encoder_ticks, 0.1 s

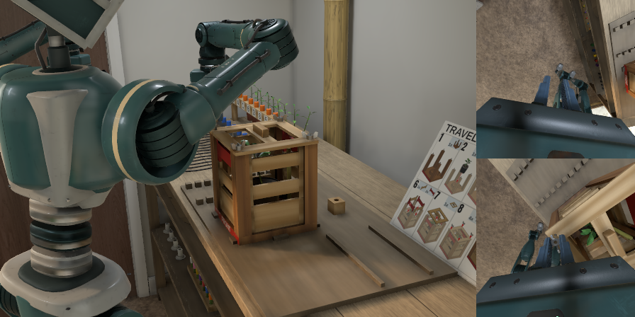R joints 113 12 -100 82 113 -88 37, 465 -2 290, -1 0 -100, 51 -86 0, 16. L joints 127 85 -98 120 109 -113 56, 315 380 328, -1 -1 -100, 30 -95 0, 22. Torso joints 470. Base. Camera -556 -861 638, 75 58 -33, 60 -80 -4
3331,2181,905,2979,3336,1044,2471,16,3498,3011,930,3408,3285,760,2683,22,470,0,0,2048

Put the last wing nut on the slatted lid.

3323,2181,898,2988,3326,1054,2476,0,3498,3011,930,3408,3285,760,2683,22,470,0,0,2048
